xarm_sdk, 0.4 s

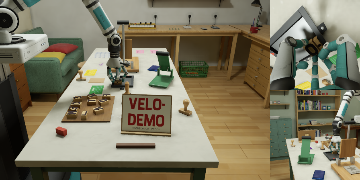R 543 238 38, 0 0 -100, -100 -1 0, 33, tips 0 -44 147, 25 -8 109, 8 13 148, -9 13 148, -25 -8 108. Base. Camera 688 -1095 558, -2 91 -40, 100 2 0
arm.set_servo_cartesian([542.8, 237.6, 37.8, 179.9, 0.1, -89.5])
arm.set_gripper_position(178)
arm.move_thumb(0.0, -43.5, 147.0)
arm.move_index(25.4, -8.5, 108.6)
arm.move_middle(8.2, 12.6, 147.8)
arm.move_ring(-8.6, 12.6, 147.8)
arm.move_little(-25.3, -8.0, 108.5)
base.move(0.0, 0.0, 0.0)

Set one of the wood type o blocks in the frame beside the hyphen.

arm.set_servo_cartesian([539.5, 234.2, 35.5, 180.0, 0.1, -89.5])
arm.set_gripper_position(97)
arm.move_thumb(0.0, -31.6, 143.5)
arm.move_index(25.9, -7.8, 108.8)
arm.move_middle(6.0, 5.1, 144.1)
arm.move_ring(-6.4, 5.1, 144.1)
arm.move_little(-25.4, -8.1, 108.4)
base.move(0.1, 0.1, 0.0)
